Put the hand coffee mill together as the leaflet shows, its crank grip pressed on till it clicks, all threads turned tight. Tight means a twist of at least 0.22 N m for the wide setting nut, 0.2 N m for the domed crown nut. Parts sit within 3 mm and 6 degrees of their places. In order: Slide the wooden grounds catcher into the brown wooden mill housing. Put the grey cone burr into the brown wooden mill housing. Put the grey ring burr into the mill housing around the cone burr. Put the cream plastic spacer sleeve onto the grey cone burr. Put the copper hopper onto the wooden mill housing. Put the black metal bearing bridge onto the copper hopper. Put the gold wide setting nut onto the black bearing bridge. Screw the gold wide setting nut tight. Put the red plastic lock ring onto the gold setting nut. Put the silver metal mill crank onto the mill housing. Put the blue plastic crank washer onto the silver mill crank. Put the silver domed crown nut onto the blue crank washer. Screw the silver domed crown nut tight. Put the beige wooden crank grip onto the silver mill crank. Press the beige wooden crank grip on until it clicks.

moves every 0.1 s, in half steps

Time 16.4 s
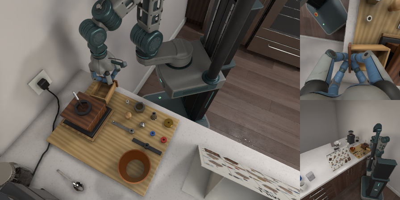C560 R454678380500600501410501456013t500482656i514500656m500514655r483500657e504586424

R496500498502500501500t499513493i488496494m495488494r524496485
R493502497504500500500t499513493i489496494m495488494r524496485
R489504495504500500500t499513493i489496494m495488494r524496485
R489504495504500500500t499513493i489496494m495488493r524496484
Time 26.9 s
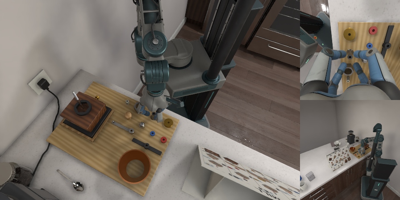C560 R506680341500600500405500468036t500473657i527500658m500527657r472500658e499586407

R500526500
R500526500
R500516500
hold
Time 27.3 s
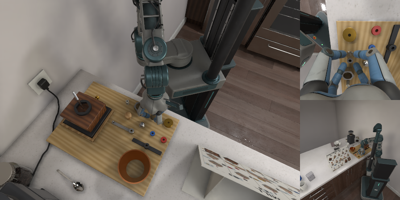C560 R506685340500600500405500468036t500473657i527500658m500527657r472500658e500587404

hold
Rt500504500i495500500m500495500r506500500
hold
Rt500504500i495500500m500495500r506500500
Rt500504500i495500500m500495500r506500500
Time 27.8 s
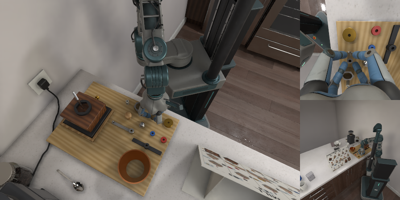C560 R506685340500600500405500468028t500476657i523500658m500523657r478500658e500587404

Rt500504500i495500500m500495500r506500500
Rt500504500i495500500m500495500r506500500
Rt500505500i495500500m500495500r506500499
Rt500505500i495500500m500495500r501500499
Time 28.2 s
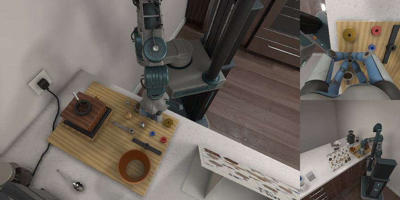C560 R506685341500600500405500468017t500481657i518500658m500518658r483500658e500587404

Rt500505500i500500499m500499500
Rt500502499i495500498m500496498r506500498
Rt500505496i489500494m500489494r514500494
Rt500507495i485500493m500485492r516500492
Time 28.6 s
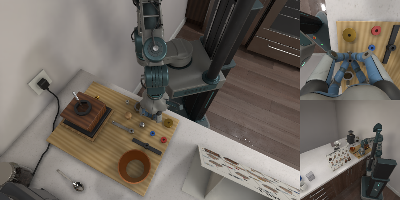C560 R506685340500600500405500468014t500483657i517500658m500517658r484500658e500587404

Rm500486493r515500493
hold
Rr515500493
Rt500507497i485500493m500486493
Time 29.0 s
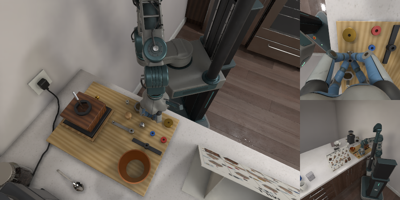C560 R506685340500600500405500468013t500484656i517500658m500516657r485500658e500587404

Rr515500492
Ri484500492m500485492
R497480501t500508496r516500491
R493444501i484500491r517500491
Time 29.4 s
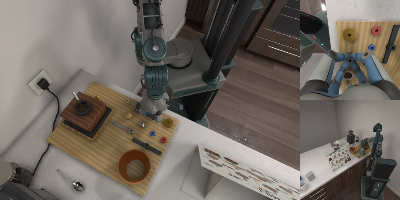C560 R506684341500600500405500468013t500484657i516500658m500516657r485500658e500587405

R476420500i483500491m500484492
R452418501t500509496i482500490m500483491r518500490
R432428501t500510495i481500489m500482490r519500489
R419434500
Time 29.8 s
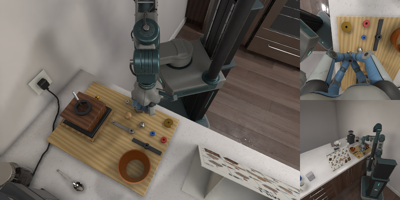C560 R497667341500600500405500468013t500484656i516500657m500516657r485500658e498586411

R415438500i481500490
R415440500
R415440500
R417440501
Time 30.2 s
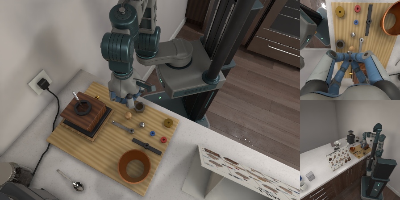C560 R480654341500600500405500468013t500484656i516500658m500516657r485500658e496586411

R421444500
R428448499
R431452498e492502468
R428450499e502502455
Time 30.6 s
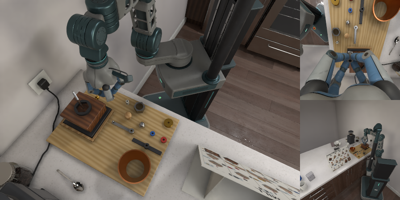C560 R463642341500600500405500468013t500484656i516500658m500516657r485500658e493587406

R425446497e489506451
R418448499e466512452
R408456501
R410478500
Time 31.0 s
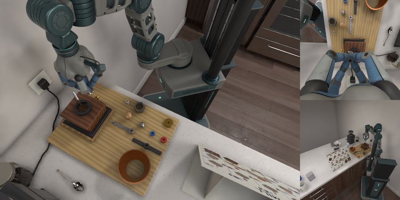C560 R446632341501600500405501468013t500484656i516500658m500516657r485500658e487589396

R418500497
R445506500
R478504501
hold
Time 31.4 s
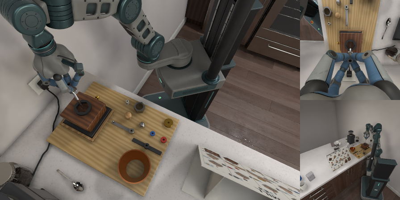C560 R434632341501600500405501468013t500484656i516500658m500516657r485500658e480593390

hold
hold
hold
R499502497
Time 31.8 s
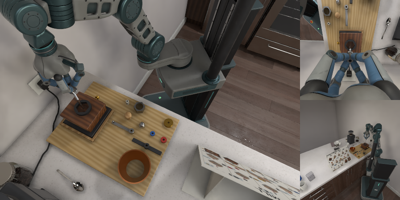C560 R435632341500600500405500468013t500484656i516500658m500516657r485500658e480593391

R498504495
R499506497
R500508500
R502508501
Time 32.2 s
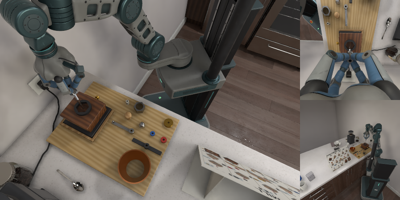C560 R434633340500600500405500468013t500484656i516500658m500516657r485500658e480593390

R500508500
hold
hold
hold
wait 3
